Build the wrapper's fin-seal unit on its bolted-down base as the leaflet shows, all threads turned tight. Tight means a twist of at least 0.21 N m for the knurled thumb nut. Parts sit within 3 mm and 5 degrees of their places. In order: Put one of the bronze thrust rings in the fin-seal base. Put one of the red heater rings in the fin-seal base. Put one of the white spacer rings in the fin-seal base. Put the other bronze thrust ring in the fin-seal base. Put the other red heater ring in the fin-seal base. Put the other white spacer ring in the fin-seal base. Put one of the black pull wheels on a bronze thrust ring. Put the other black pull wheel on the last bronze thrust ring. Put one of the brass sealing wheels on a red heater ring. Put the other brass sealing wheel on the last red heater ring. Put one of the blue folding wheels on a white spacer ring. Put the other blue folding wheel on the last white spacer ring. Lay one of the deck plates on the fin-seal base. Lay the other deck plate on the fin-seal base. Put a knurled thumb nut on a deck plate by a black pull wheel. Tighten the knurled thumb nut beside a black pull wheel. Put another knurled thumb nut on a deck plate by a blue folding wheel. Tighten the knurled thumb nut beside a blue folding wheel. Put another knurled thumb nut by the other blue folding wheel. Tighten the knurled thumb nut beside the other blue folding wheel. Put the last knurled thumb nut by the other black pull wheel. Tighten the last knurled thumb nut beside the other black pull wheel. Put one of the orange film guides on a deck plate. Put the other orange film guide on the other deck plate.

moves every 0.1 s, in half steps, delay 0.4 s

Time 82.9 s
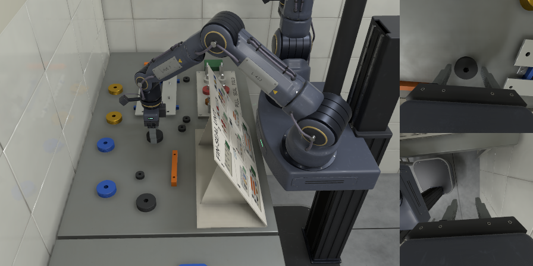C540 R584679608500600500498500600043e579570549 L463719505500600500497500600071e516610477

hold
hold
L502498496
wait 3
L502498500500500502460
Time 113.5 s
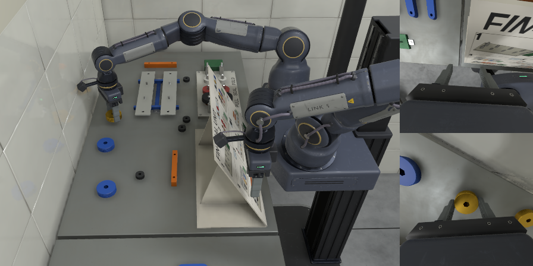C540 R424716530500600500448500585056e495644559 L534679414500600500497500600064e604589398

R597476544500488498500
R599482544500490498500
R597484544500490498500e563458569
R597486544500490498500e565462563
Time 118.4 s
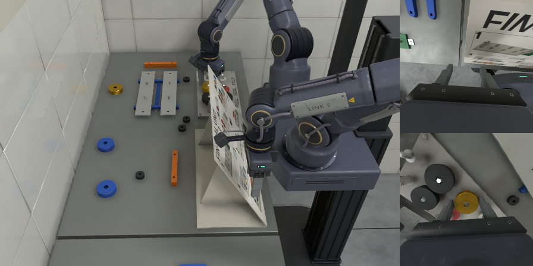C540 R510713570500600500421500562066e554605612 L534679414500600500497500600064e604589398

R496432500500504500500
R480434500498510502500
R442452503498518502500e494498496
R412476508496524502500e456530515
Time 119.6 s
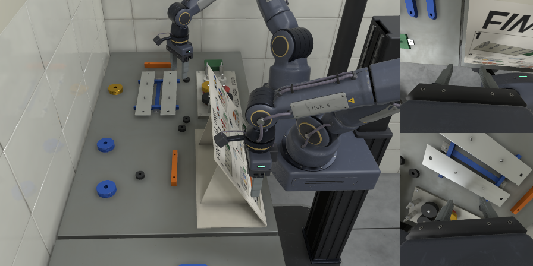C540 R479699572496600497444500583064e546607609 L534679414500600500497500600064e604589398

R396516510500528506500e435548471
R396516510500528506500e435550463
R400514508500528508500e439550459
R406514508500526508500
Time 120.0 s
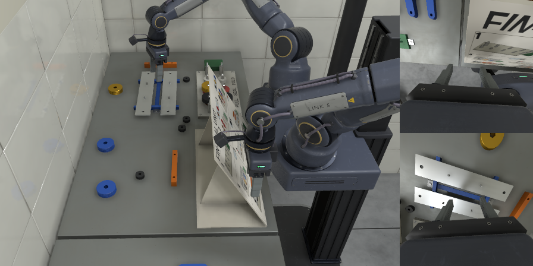C540 R456703574491600496463500593064e531617606 L534679414500600500497500600064e604589398

R418512508500524506500
R432510507500520506500
R446506505500514506500
R460504505502510504500
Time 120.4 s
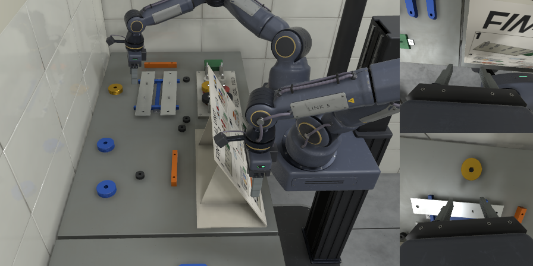C540 R437706575487599497480500598064e517628599 L534679414500600500497500600064e604589398

R480502502
R496500500500502502500
hold
hold
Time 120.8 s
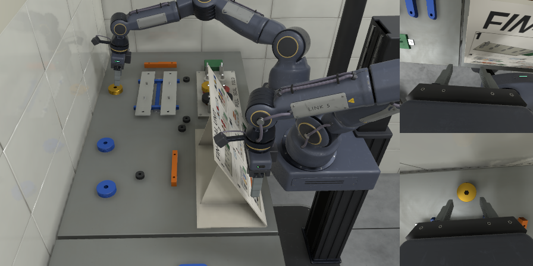C540 R421709576484599499495500600064e507636589 L534679414500600500497500600064e604589398

R496504500500500502507
R490512500
R494518500
R500520500
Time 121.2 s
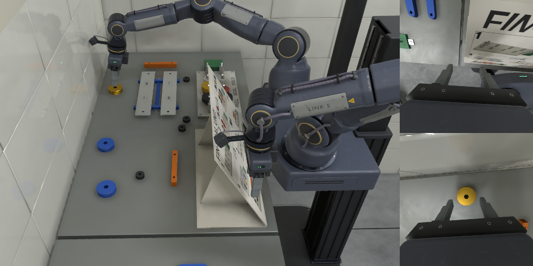C540 R419709576483599500498500600064e505638586 L534679414500600500497500600064e604589398

R502528500
R502532500
R502530500
R502524500
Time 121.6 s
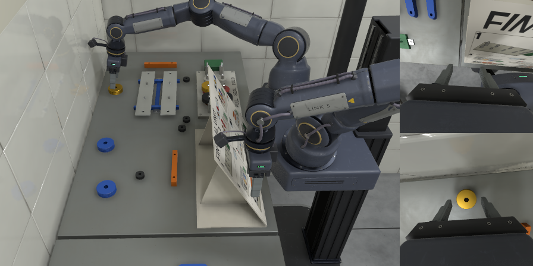C540 R417712576483598499498500600071e504640585 L534679414500600500497500600064e604589398

R502510502
hold
R502498500
hold
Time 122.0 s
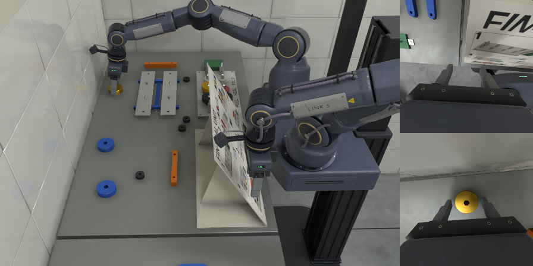C540 R417719576483598499497500600071e503644585 L534679414500600500497500600064e604589398

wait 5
R502498498500500500460
R502498498500500500460
R502498500500500500460
hold
R502498500500500500460
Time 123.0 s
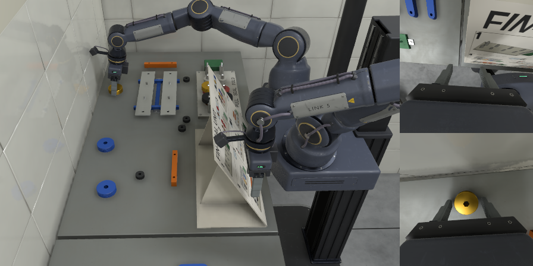C540 R417720576482598500498500600071e503645585 L534679414500600500497500600064e604589398

R502498500500500500490
R502498500500500500490
R502498500500500500490
R502486500
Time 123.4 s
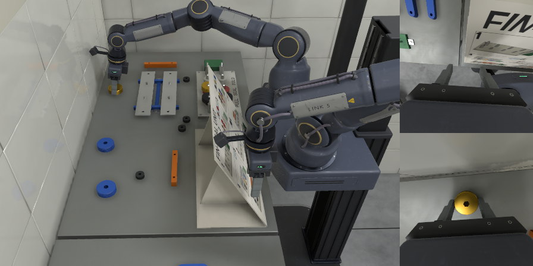C540 R417720576483598500498500600057e503645585 L534679414500600500497500600064e604589398

R502466500
R508442500500492500500
R518424498500480500500e520462522
R542428495500462500500
R572446495500442500500
R596462492500432500500
R604472492500430500500
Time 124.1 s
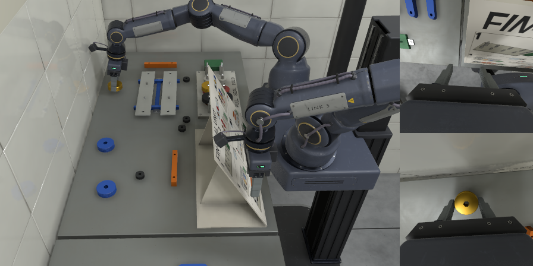C540 R417714576483599499495500600057e504641585 L534679414500600500497500600064e604589398

R606480490498428500500e571470561
R608486492498426498500e569480555
R608488492500428498500e565480545
R608486492500428500500e565478539
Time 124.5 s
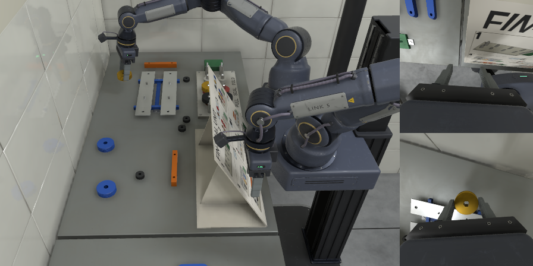C540 R428703575484598494464499593057e515629598 L534679414500600500497500600064e604589398

R608486492500428500500e565480535
R610486492498426498500e565482531
R610488492498426498500e564484525
R610488492500426500500e564486521
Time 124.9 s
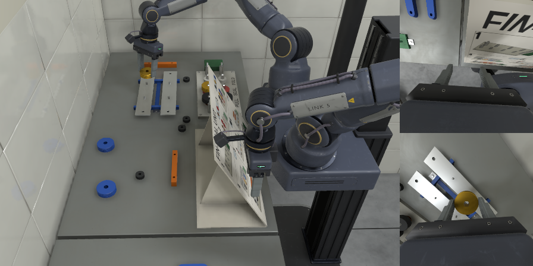C540 R454699574490599486417499556057e531623610 L534679414500600500497500600064e604589398

R608488492500428500500
R610486494500428498500
R610488496500428498500
R608490494498428498500e564492513
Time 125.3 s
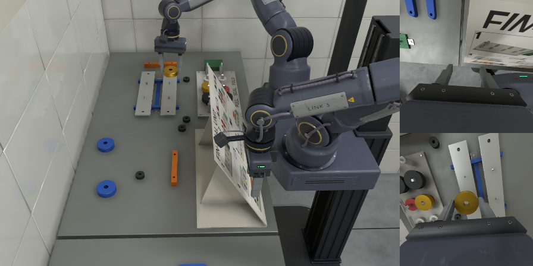C540 R477697572499598483400500505057e545619616 L534679414500600500497500600064e604589398

R606496494498430498500e560500513
R604506496498430500500
R588518496500436500500
R560532499500450498500
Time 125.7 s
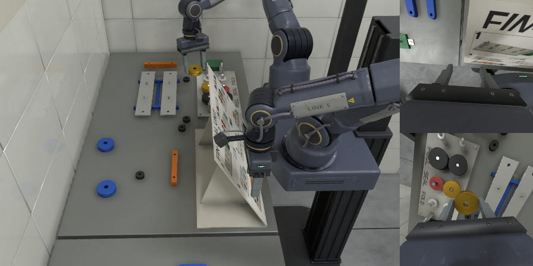C540 R500695571508599485412500453057e559614619 L534679414500600500497500600064e604589398

R534542499500468498500
R514542498498486500500
R504528498
R502512500
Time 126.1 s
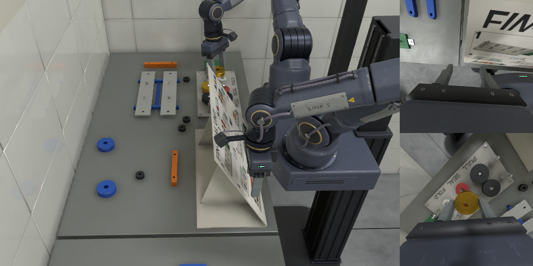C540 R519696571513599490441500419057e571614621 L534679414500600500497500600064e604589398

R500500500
hold
hold
hold
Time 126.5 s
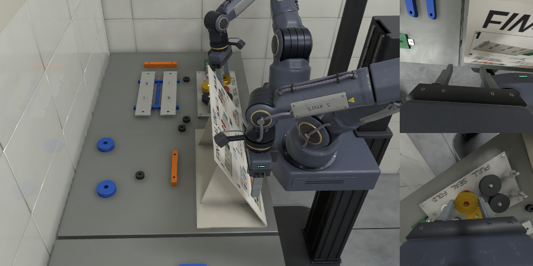C540 R525705570516598492459499409057e570619624 L534679414500600500497500600064e604589398

R502498500
R502502500500502500500
R502506498
R502506498
R502508498
R502508500
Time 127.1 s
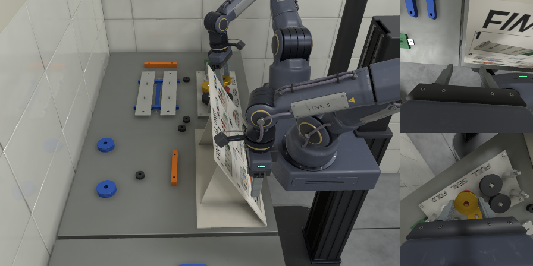C540 R525706571516598492459499409057e570620624 L534679414500600500497500600064e604589398

R500508500e494512504
R500508500e494514504
R502508500
R502508500
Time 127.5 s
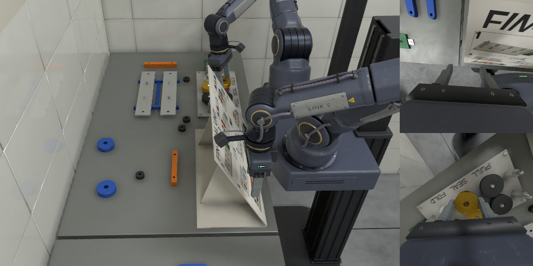C540 R525708570516598492458499409057e569621624 L534679414500600500497500600064e604589398

R502508500
R500508498
R500508498
R500506500
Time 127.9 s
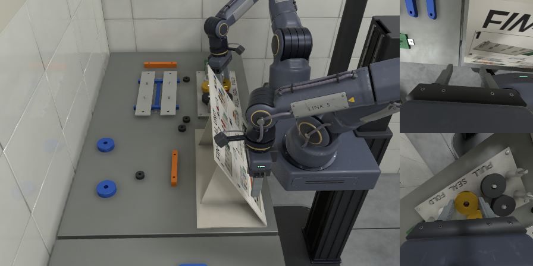C540 R525711571516598492458499409057e568623625 L534679414500600500497500600064e604589398

hold
hold
R502502500500500500510
R502502500500500500507
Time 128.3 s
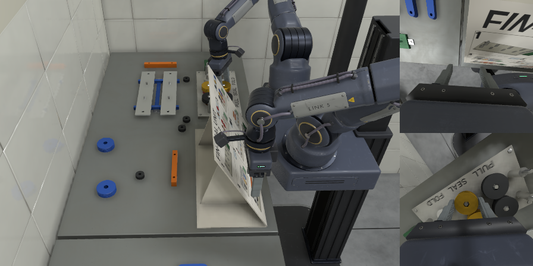C540 R525713570516598492458500409057e567625626 L534679414500600500497500600064e604589398

hold
hold
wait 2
R500492500
R500472500
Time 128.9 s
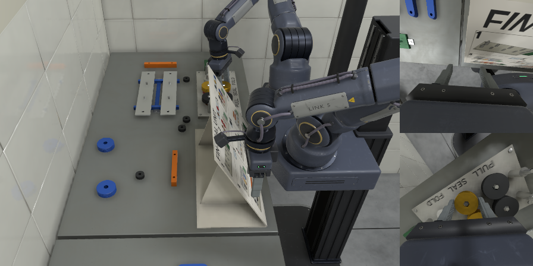C540 R525713570516598493458500409057e567625626 L534679414500600500497500600064e604588398

R500452498500502500500
R498434494500508500500e522458484
R488428486500518500500e514458482
R459446467500538500500e472468481
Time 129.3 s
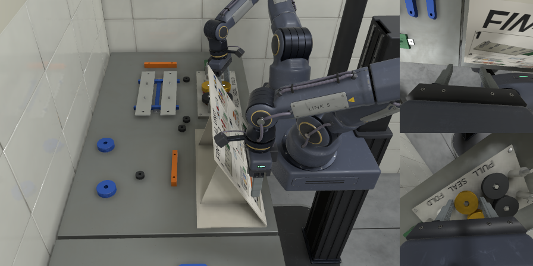C540 R525712571516598492458500409064e567625626 L534679414500600500497500600064e604589398

R431468447500556500500e432480479
R415488436500564500500e410494476
R413500432500564500500e405502474
R415508434500564500500e407506470
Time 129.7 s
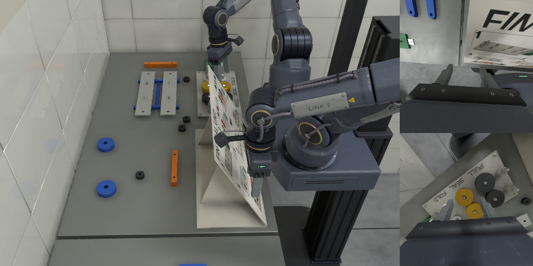C540 R524700569515598491452500412064e571616622 L534679414500600500497500600064e604589398

R415510436500564500500e411508466
R415512436500564502500e415510462
R415512436500564502500
R417512438500562502500
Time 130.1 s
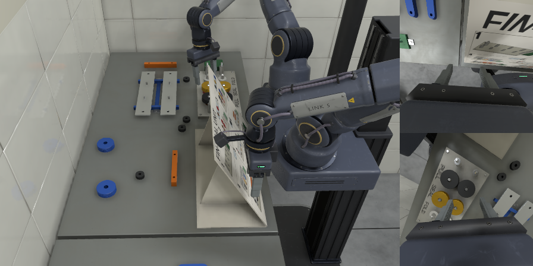C540 R507697557510598486419500441064e553614617 L534679414500600500497500600064e604589398

R417510438500562502500
R415510438500562502500e431514443
R415512438500564502500
R415512438500564502500
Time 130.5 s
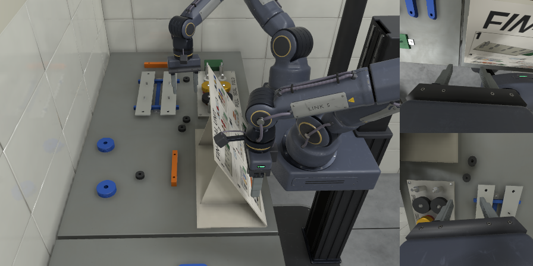C540 R486700541502599483400501491064e534616609 L534679414500600500497500600064e604589398

R417510440500562502500
R419510442500562502500
R417512442500564502500e447526421
R415512440498564502500
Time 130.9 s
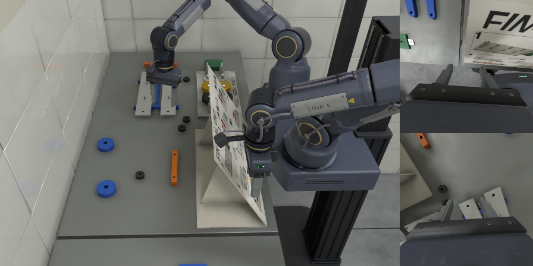C540 R470702528495599484405500532064e519618595 L534679414500600500497500600064e604589398

R417512442498564500500
R421510443500562500500
R423510445500558502500
R431510453500552502500
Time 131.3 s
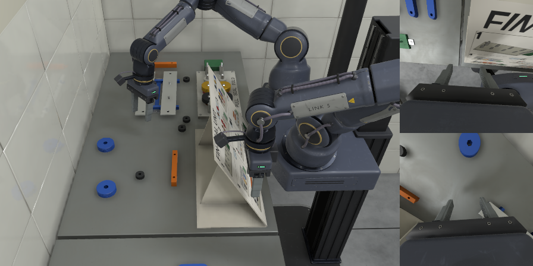C540 R451705515488599488430500572064e507622578 L534679414500600500497500600064e604589398

R443508461500544502500
R455506471500534502500
R468504481500526502500
R484502490500514500500
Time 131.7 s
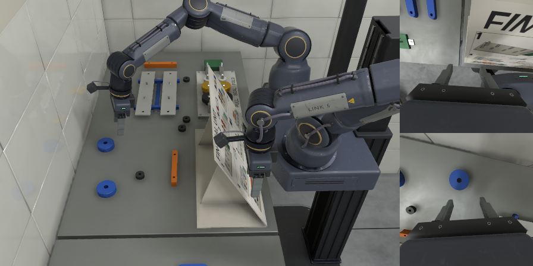C540 R432708500484599495474500597064e498629557 L534679414500600500497500600064e604589398

hold
hold
hold
hold
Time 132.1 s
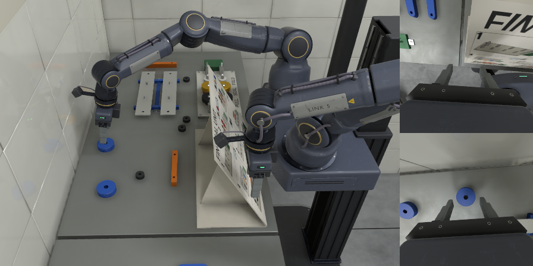C540 R423709494483599499497500600064e496637540 L534679414500600500497500600064e604589398

hold
R502498504
R502498506
hold
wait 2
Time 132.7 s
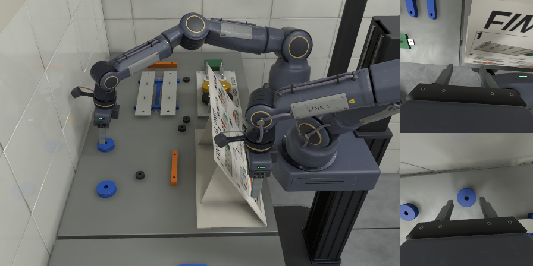C540 R423709494483599500498500600064e496638539 L534679414500600500497500600064e604589398

R502516500500500500507
R500532498
R500540498
R502536500
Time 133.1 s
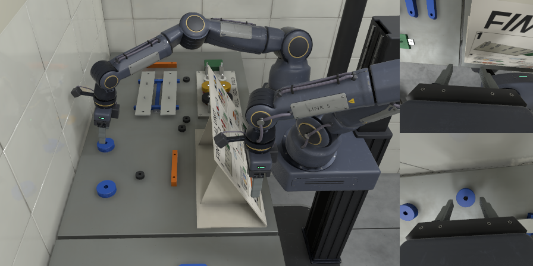C540 R423709494483599500498500600064e496638539 L534679414500600500497500600064e604589398

R502528502500500502500
R502522502e500516504
R502510502e498514504
hold
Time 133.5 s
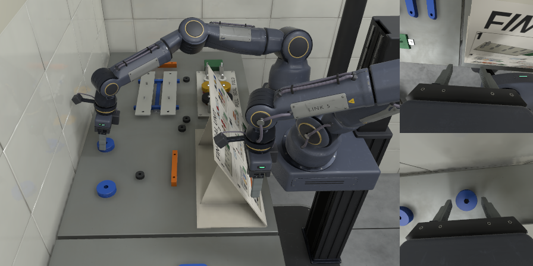C540 R422716494483599500498500600071e495642538 L534679414500600500497500600064e604589398

hold
hold
R502498500500500500460
R502498500500500500460
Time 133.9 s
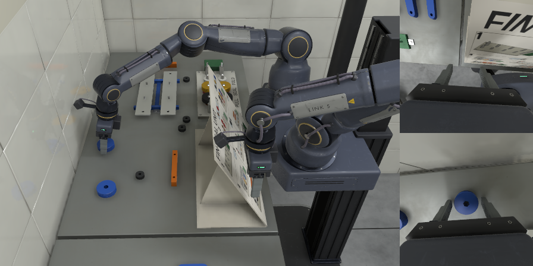C540 R422720494483598500498500600071e495645538 L534679414500600500497500600064e604589398

R502498502500500500460
hold
R502498502500500500460
R502498502500500500490
R502498502498500500490
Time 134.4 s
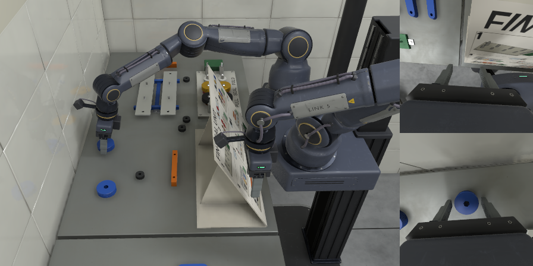C540 R422720494483598500498500600065e495645538 L534679414500600500497500600064e604589398

R502498502498500500490
R502486502
R502464502
R506442506500498500500
R514430514500494500500
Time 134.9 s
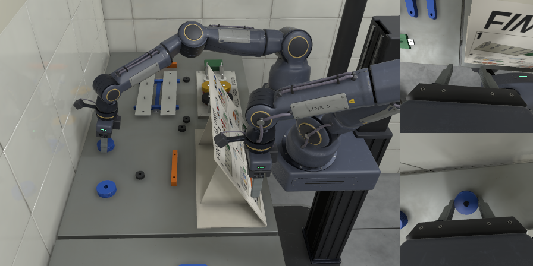C540 R422720494483599500498500600055e495645538 L534679414500600500497500600064e604589398

R531436531500492500500
R551450555500488500500
R565464573500484500500
R571476577500484498500e532448603
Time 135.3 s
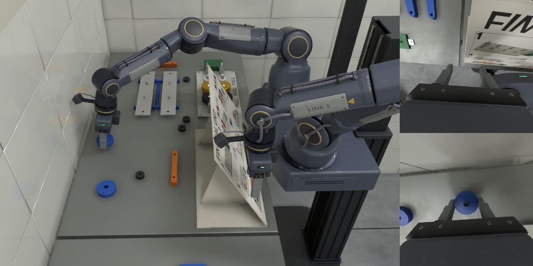C540 R423714494483599499497500600055e495641539 L534679414500600500497500600064e604589398

R574484579500484498500
R571490577500484498500
R573490579500482498500
R573490579500482498500
